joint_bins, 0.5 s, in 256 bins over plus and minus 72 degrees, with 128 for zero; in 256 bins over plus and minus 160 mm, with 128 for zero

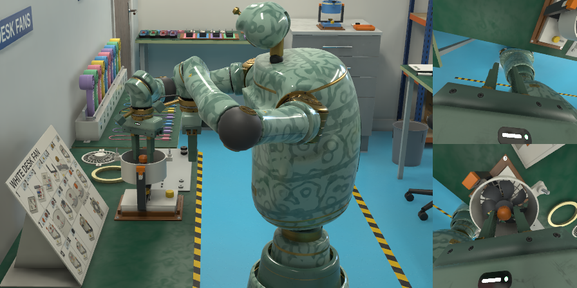R joints 90 16 -70 98 133 -138 -102, 480 -39 158, 0 0 -100, 79 -61 0, 36. L joints 117 50 -82 131 152 -121 114, 367 184 242, -1 -1 -100, -18 -98 1, 26. Torso joints 247. Base. Camera 577 1683 807, -17 -93 -33, -98 17 1

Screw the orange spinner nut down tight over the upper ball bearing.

128 128 128 128 128 127 125 1 128 128 128 128 128 128 128 61 128 128 128 128
